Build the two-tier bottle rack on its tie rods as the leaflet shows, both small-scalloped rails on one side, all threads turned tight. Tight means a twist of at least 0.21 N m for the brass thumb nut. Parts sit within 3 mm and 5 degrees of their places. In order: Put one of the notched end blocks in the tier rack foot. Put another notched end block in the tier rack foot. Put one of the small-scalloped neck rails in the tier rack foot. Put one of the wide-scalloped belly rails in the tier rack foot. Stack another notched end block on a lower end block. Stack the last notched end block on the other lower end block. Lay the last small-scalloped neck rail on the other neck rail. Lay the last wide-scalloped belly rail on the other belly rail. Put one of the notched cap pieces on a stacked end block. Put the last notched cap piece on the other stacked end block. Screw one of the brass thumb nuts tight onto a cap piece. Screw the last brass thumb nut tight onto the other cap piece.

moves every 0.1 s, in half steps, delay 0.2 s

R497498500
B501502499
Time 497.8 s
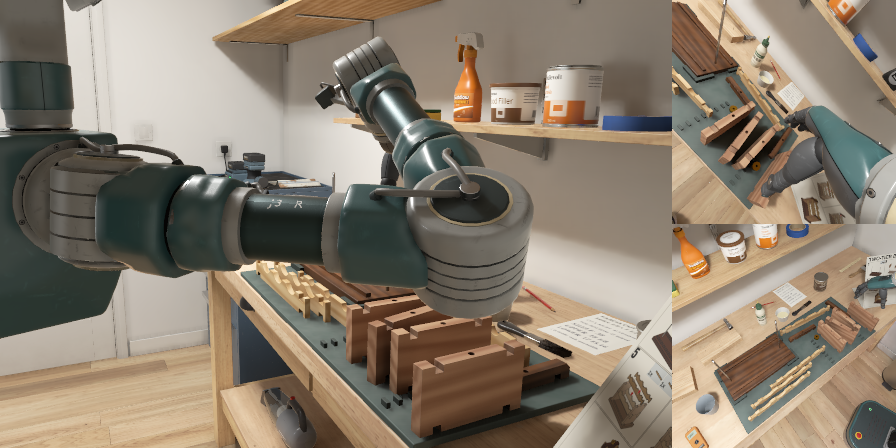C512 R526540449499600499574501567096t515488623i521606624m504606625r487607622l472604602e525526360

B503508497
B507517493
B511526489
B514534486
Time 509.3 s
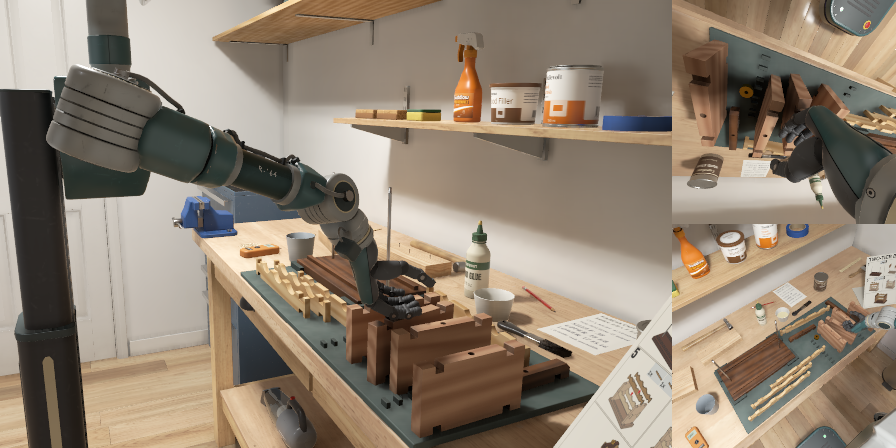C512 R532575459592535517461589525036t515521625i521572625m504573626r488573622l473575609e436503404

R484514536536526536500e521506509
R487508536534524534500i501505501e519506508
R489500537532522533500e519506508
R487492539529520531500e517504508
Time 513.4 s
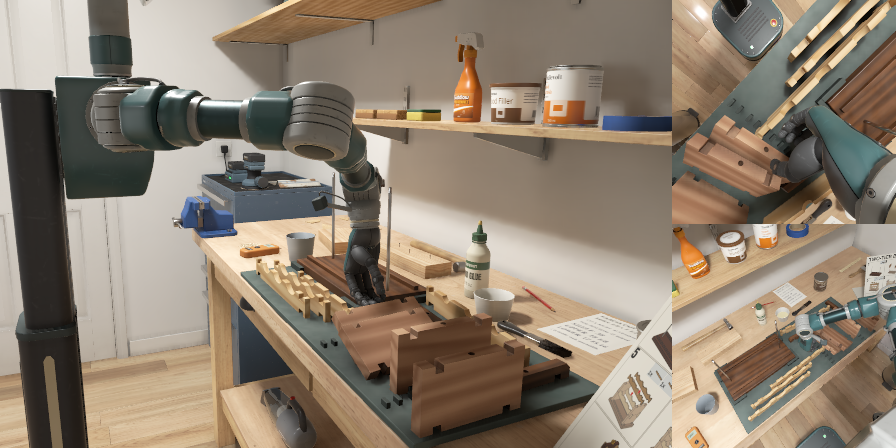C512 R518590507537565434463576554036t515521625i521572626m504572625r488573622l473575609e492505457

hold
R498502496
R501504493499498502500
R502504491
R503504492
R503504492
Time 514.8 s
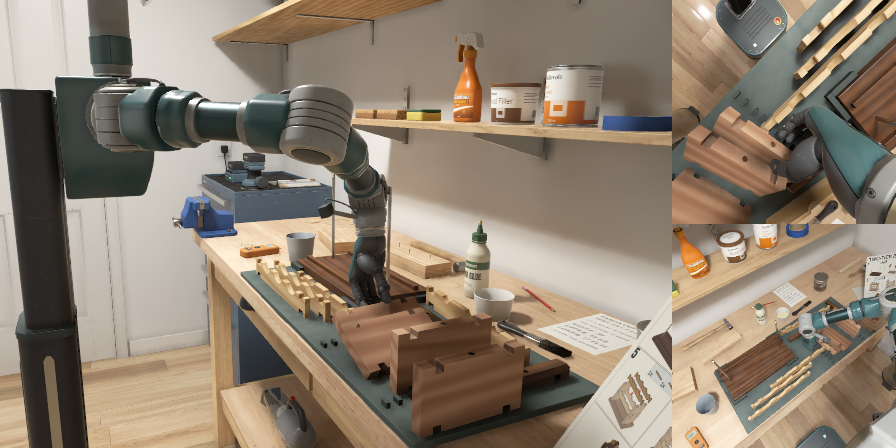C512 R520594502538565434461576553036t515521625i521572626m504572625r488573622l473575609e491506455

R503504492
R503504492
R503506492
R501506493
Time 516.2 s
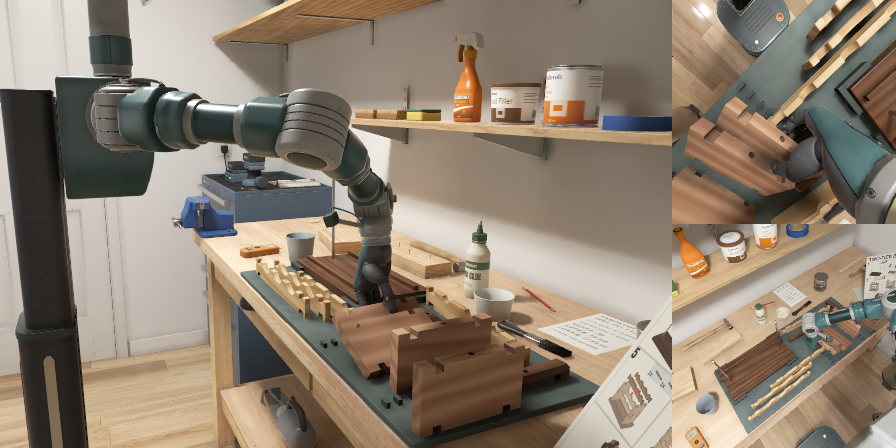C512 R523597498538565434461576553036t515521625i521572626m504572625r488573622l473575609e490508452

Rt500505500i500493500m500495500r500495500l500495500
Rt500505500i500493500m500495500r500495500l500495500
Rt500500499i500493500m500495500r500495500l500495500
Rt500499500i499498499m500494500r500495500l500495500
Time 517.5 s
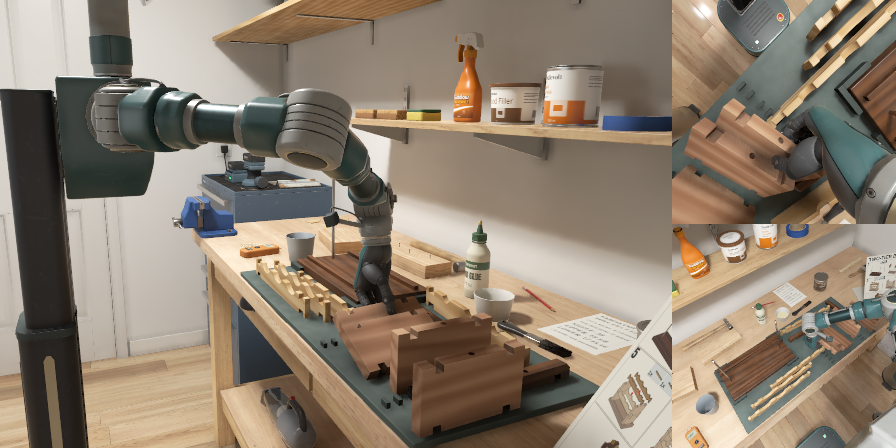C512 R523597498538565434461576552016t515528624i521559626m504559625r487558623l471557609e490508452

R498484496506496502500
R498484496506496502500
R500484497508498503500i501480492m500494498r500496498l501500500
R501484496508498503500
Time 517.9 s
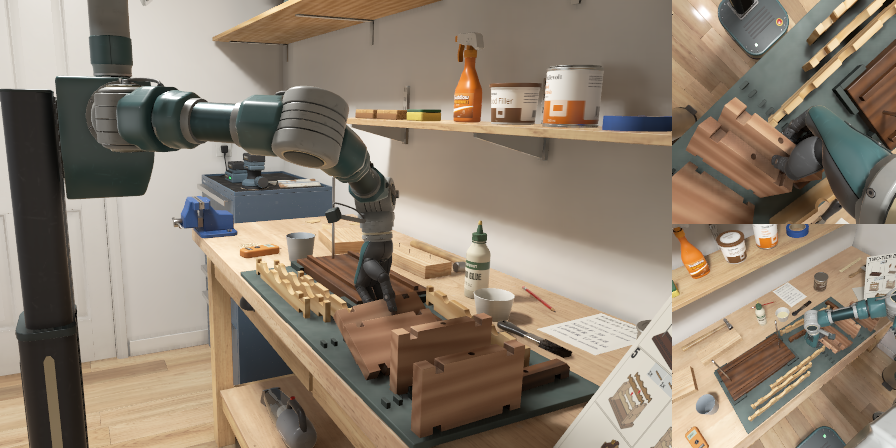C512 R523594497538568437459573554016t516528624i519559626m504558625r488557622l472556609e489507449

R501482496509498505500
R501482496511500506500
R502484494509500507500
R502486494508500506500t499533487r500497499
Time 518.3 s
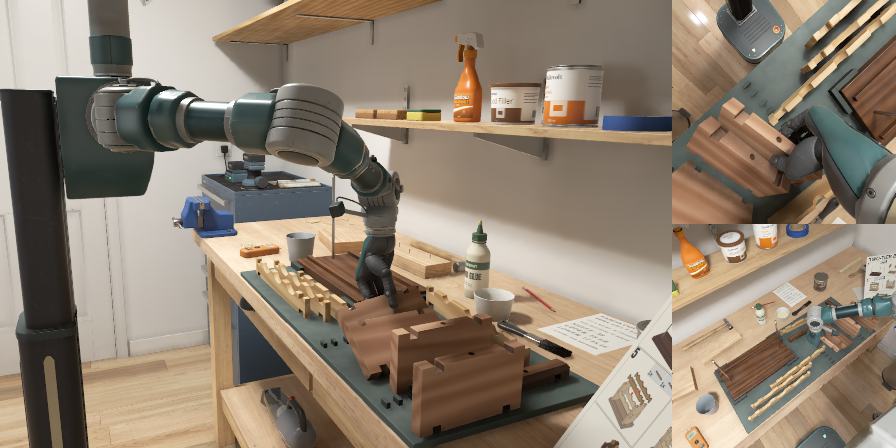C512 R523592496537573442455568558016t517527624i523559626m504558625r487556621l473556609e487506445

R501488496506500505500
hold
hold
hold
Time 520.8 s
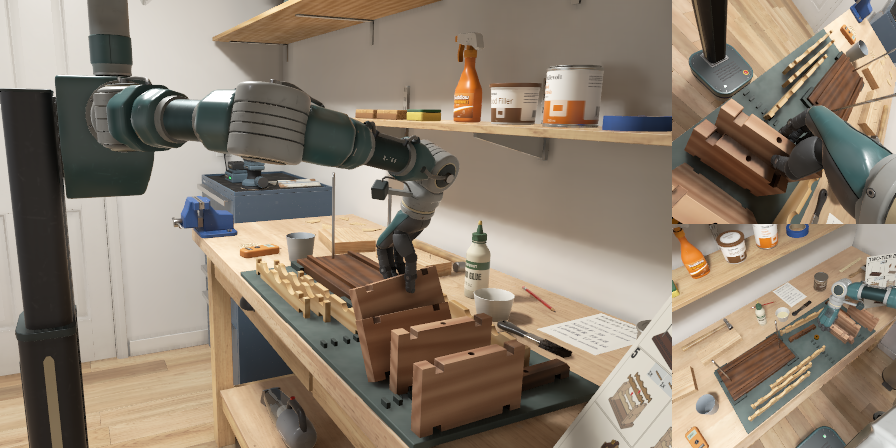C512 R529578486516596479444526578016t516527625i524559626m504558625r487557622l474557609e477505430

R503492490508500506500
R502494491506500505500
R501494493505498504500
R501494493506500502500
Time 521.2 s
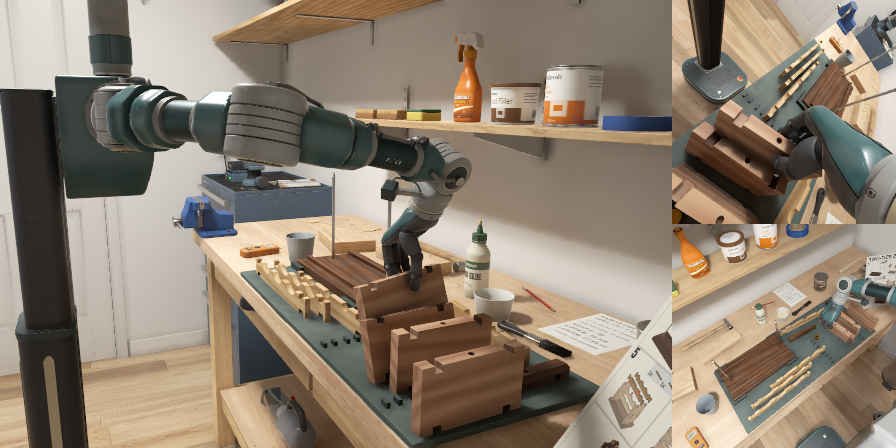C512 R530577483512598487443518580016t515527625i524558626m504558625r488557622l473557609e476506429

R501494493506500502500
R501494493505500504500
R502494494505500504500
R502494494506500502500t499533487m500496499r501494497l502498499
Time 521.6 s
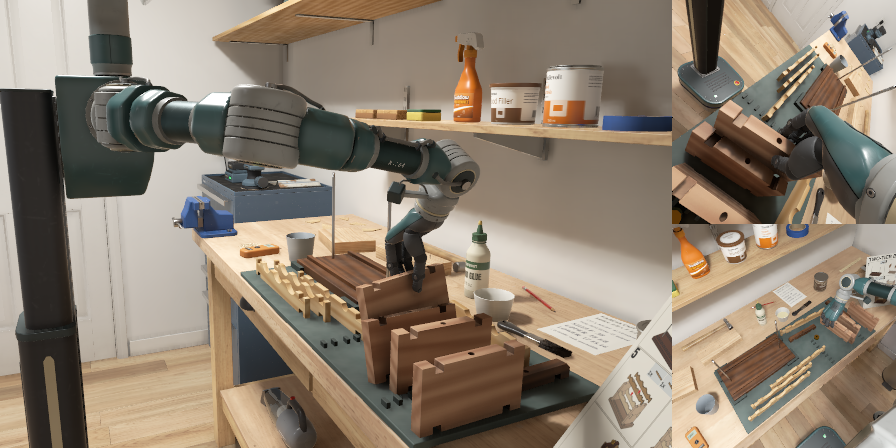C512 R531576482509599491442513581016t515527625i524558626m504558625r488557622l473558609e476506429

R501494493506500502500
R501494493505500504500
R501494493505500504500r500495498l501500500
R501494496505500504500
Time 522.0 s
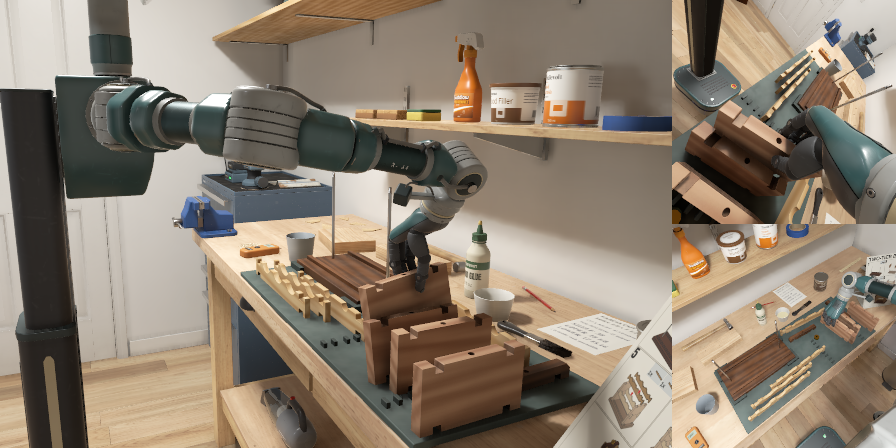C512 R532575480507600496442508581016t515527625i524558626m504559625r488557622l474557609e476507429

R501496493506500502500
R501496493506500502500
R501494493505500504500
R501494493505500504500
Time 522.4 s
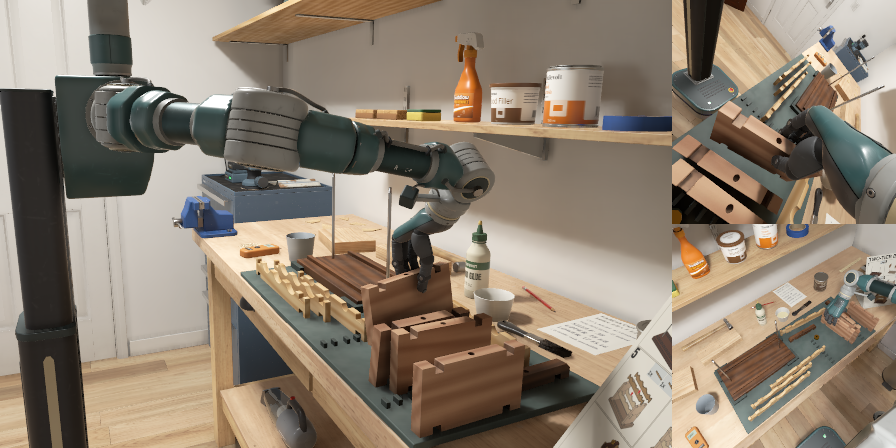C512 R533575479504600500442503581016t515527625i524558626m504559626r488558622l474558609e476507429

R501496493505500504500
R501496493504500501500
R501496496504500501500
hold
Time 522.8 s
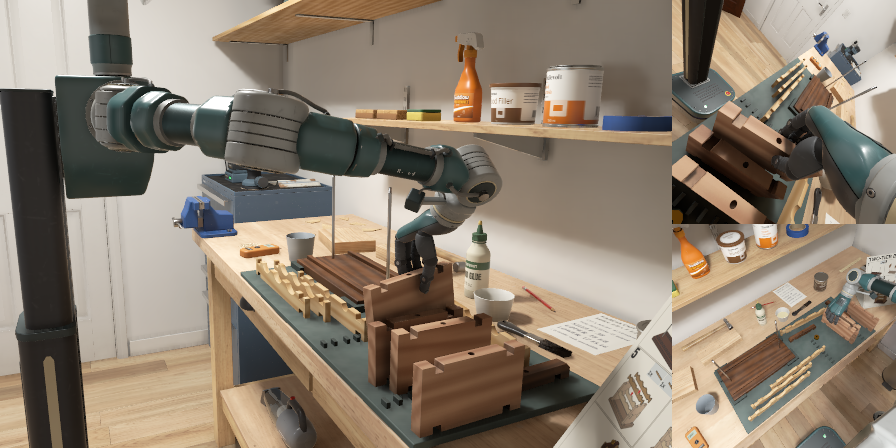C512 R533574477502600504442498581016t515527625i524558626m504559626r488558622l474558609e476508430

hold
hold
Rl500499499
hold
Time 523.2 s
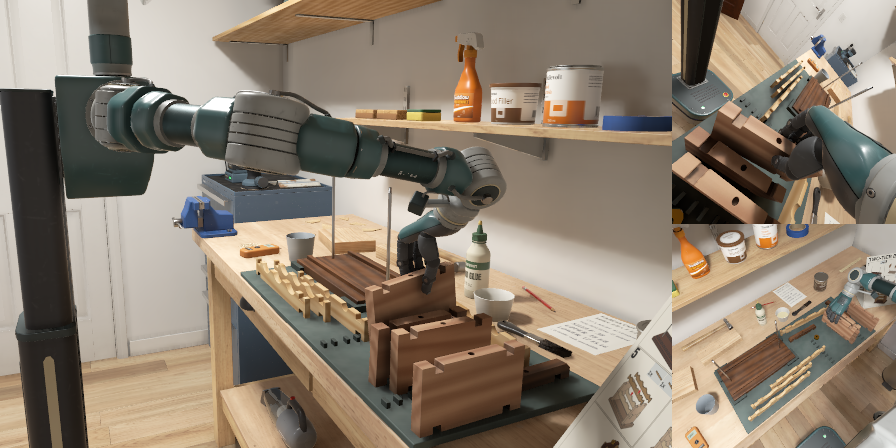C512 R534574476501600506442496581016t515527625i524558626m504559626r488558622l474558609e476508430

hold
hold
hold
hold
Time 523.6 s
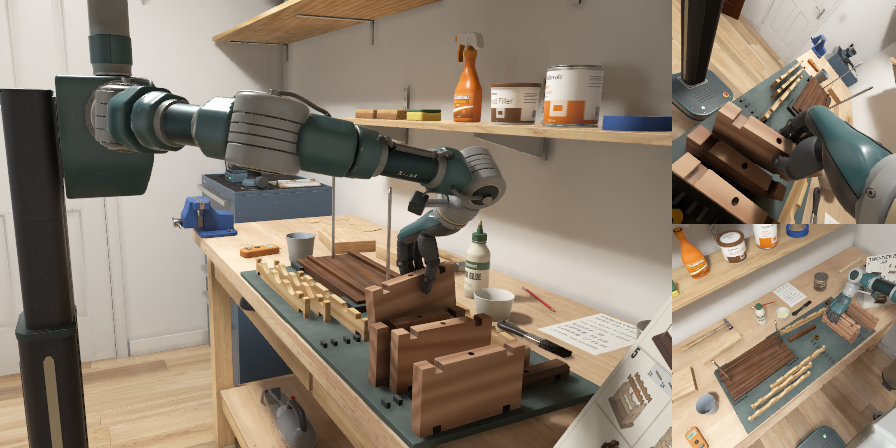C512 R534574477501600506442496581016t515527625i524558626m504559626r488558622l474558608e476508430

hold
hold
hold
hold
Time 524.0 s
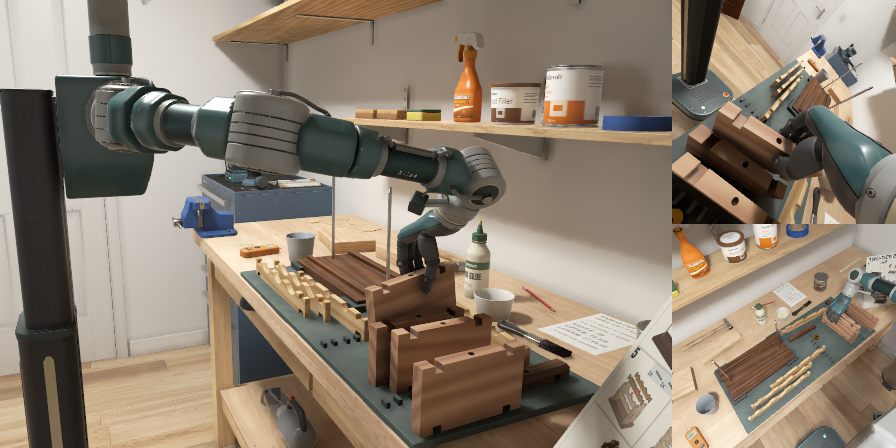C512 R534574477501600506442496581016t515527625i524558626m504559626r488558622l474558608e476508430

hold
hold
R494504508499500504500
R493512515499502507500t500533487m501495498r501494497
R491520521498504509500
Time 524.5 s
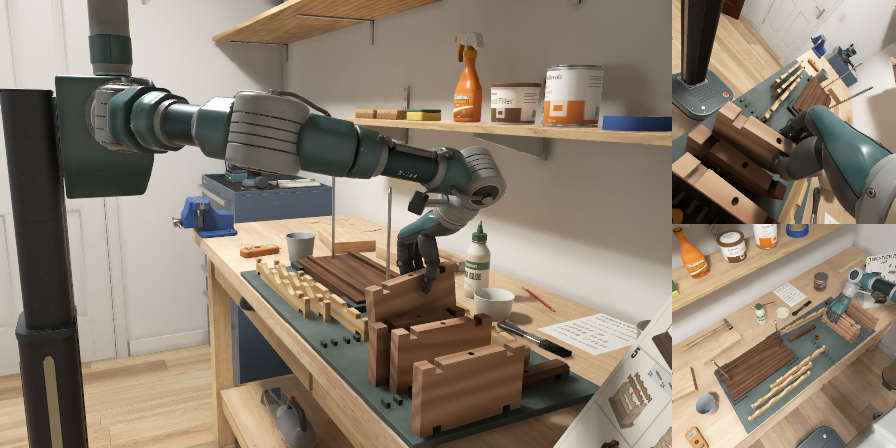C512 R534574477501600506442496581016t515527625i524558626m504559626r488558622l474558608e476508430

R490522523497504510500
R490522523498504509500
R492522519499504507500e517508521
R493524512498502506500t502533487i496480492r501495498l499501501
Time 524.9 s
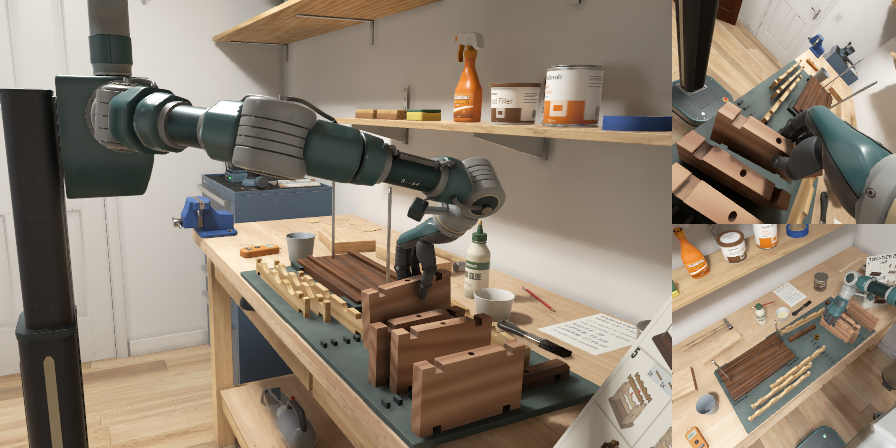C512 R533578480495600505444493583016t515527625i524558626m505559626r488558621l474558608e479510433

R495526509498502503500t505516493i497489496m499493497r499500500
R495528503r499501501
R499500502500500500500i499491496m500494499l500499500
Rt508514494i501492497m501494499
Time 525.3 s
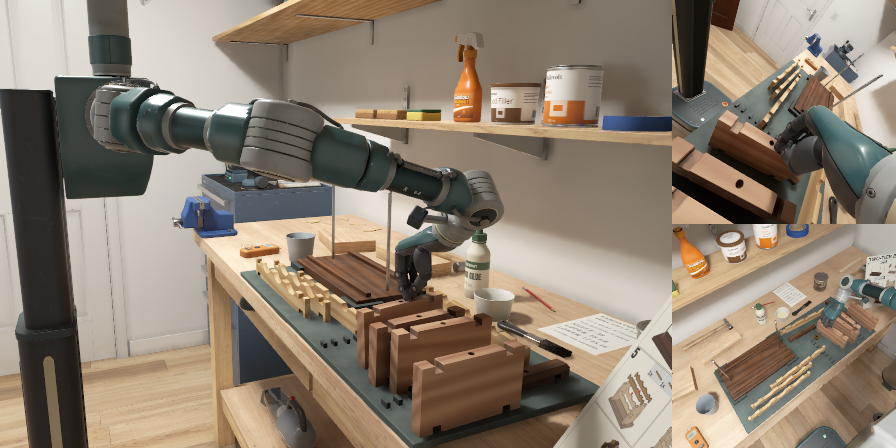C512 R532582483491599504446491584000t511548618i520546622m505554623r488553619l473559609e481511436

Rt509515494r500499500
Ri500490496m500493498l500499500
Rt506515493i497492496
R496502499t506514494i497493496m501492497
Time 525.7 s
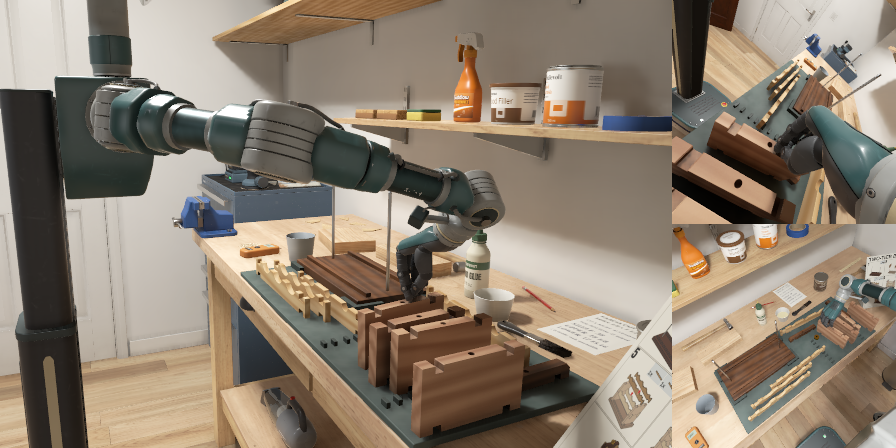C512 R532582483491599505446491584000t512548619i522543622m504553624r488554620l473558609e481511436

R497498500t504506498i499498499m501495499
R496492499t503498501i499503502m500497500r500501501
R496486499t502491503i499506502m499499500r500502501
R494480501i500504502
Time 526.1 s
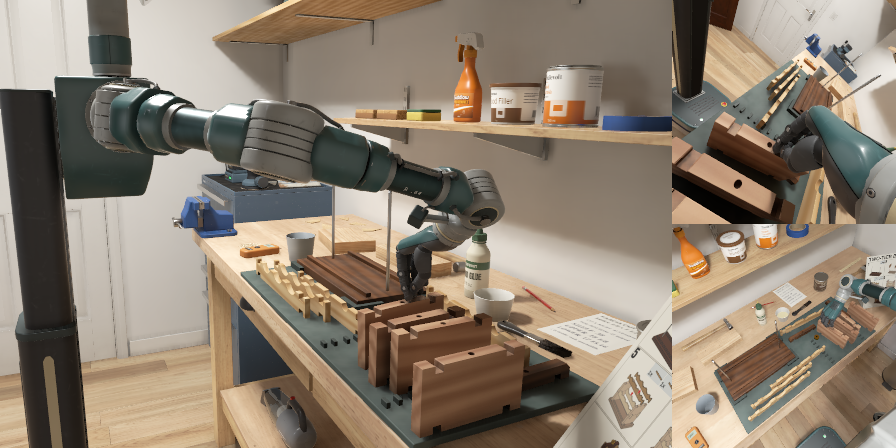C512 R532581483491599505446491584000t513548619i523543622m504553625r488553620l473557609e481511436

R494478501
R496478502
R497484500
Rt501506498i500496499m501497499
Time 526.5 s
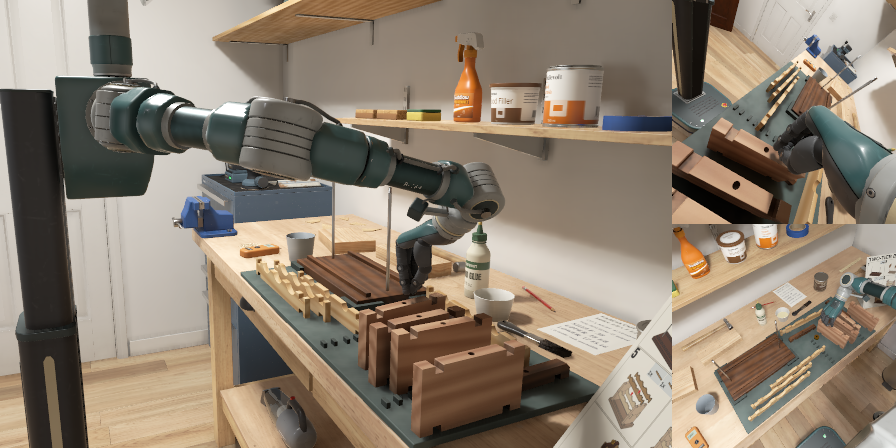C512 R532578483491599504446491584000t512542621i522548625m503553625r488555621l473557609e480510435

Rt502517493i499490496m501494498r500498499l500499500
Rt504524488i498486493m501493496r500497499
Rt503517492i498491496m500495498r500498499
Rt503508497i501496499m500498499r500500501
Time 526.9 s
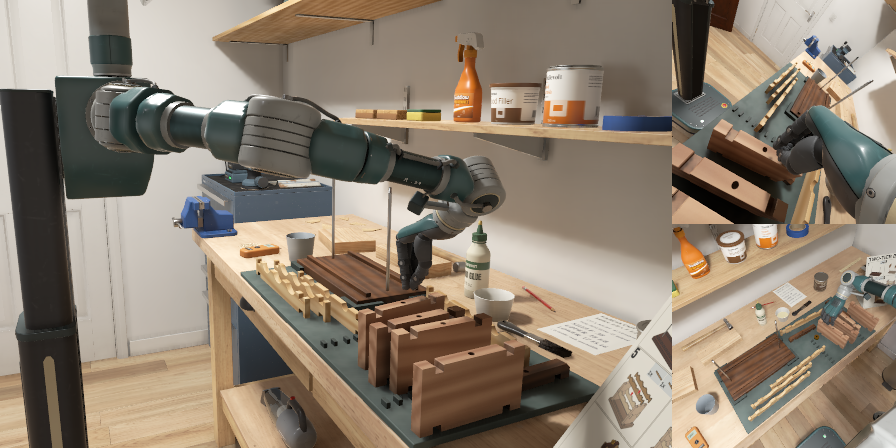C512 R532576483491599504446491584000t513543621i523547625m504550624r488555621l473557609e480510434

Rt504499500i504502501m500499500r500502501
Rt501494502i500506502m501500500
Ri501505502
R493496499503500492500t501493502i501508503m500503501r500502501l499503500
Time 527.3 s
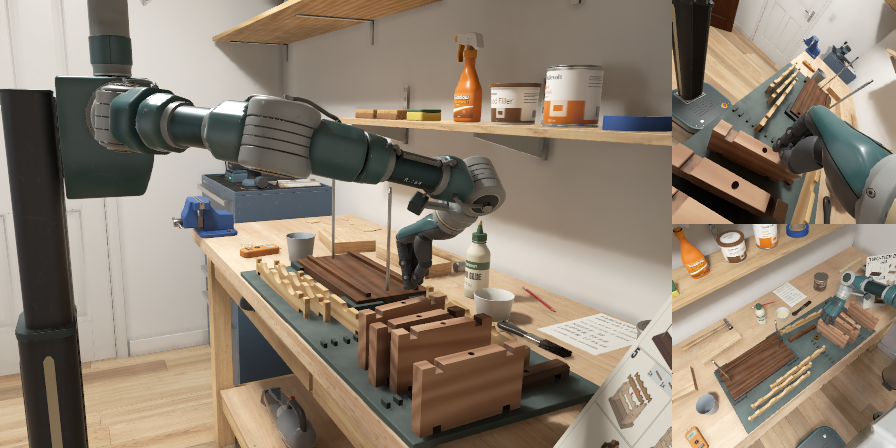C512 R532576483491599504446491584000t512544620i523544624m503551625r488554621l473556609e480510434

R487492494509498482500t501487502i502517504m499511501r500510501l499509501
R480488490514498473500t501482502i500521502m500514500r500512500l500514500
R479490488515498468500t501485501i499520500m500517500r500515500l500512500
R480492490515500468500i499513499l501509499
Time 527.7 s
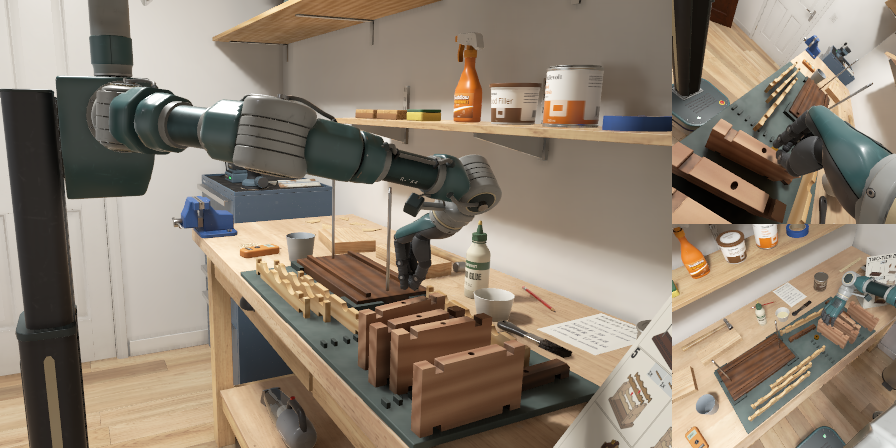C512 R531576483497600507445492583004t513535623i524553627m504556626r488558622l472560609e477509431

R482494491516500470500i499506498m500506500
R482498491516498470500t501499500l500503500
R480502490515498468500i499500499
R485506490516498467500
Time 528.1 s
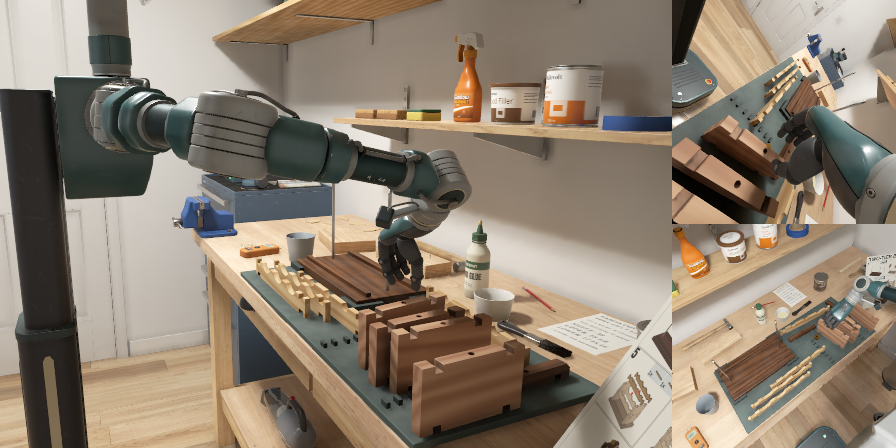C512 R528574481519596518443496582037t514521624i523573627m504572626r488573622l473574609e466508420

R486512492518498468500t501501501i499500500
R491516495513498477500
R494516498508498486500
R496510502
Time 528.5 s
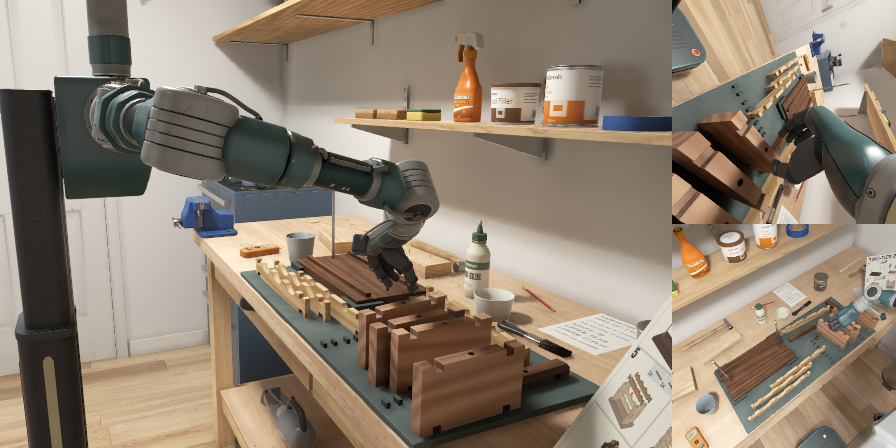C512 R526576479540587529441500581037t515521624i522573626m504572626r488573622l472575609e455507412

R496504502501500498500
hold
hold
hold
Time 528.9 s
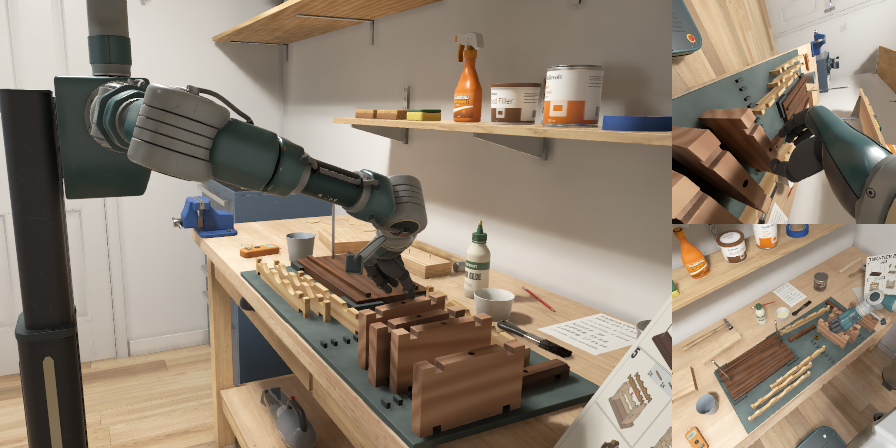C512 R526578479545583533441500581036t515522625i521573626m504572626r488573622l472575609e454507411

hold
hold
hold
R498498503
R499498504
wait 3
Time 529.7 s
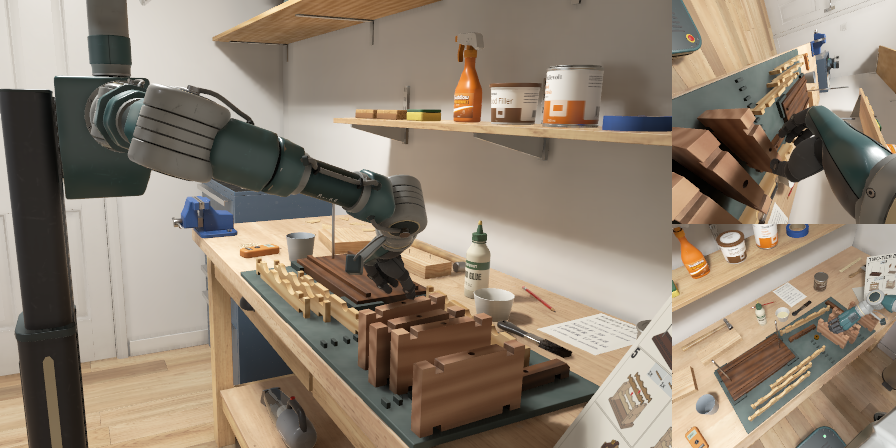C512 R526578479545583533441500581036t515522625i521573626m504572626r488573622l472575609e454507411

R498514503
R499530504
R498542503
R499544502501500498500
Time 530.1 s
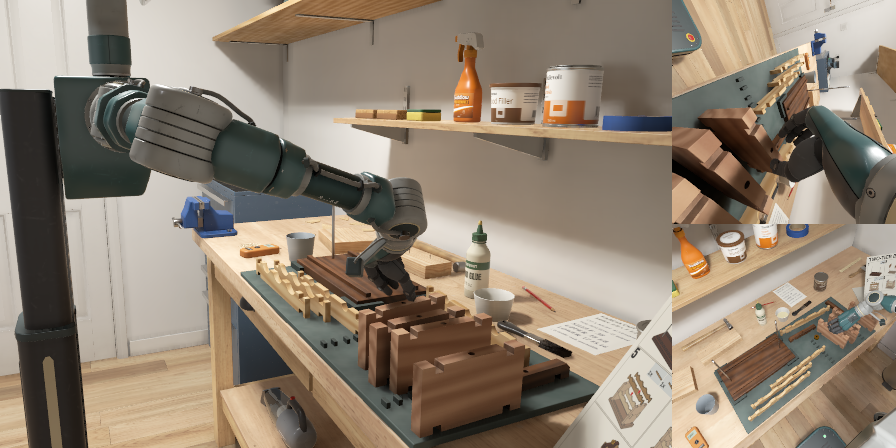C512 R526580480545583533441500581036t515522625i521573626m504572626r488573622l472575609e454508412

R497542500
R497532500
R497518500
hold
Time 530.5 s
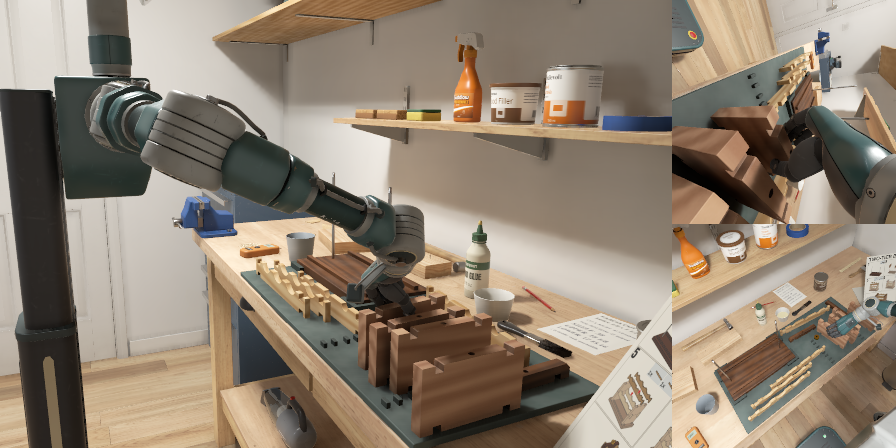C512 R527589480545583533441500581036t515522625i521573626m504572626r488573622l472575609e457510413

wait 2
Rt500505500i500494500m500494500r500494500l500495500
hold
Rt500505500i500494500m500494500r500494499l500495500
Rt500505500i500494500m500494500r500494499l500495500
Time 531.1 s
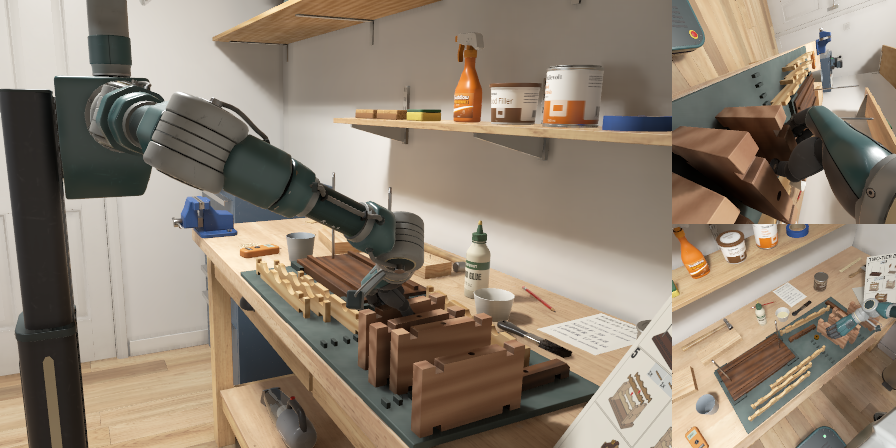C512 R527591480546582533441500581033t515523625i521571626m504571626r488571622l472574609e458510414

Rt500505500i500494500m500494500r500494500l500495500
Rt500505500i500494500m500494500l500494500
Rt500502499i500498499m500498499r500494500l500493500
Rt501512496i500494498m500497498l501493500
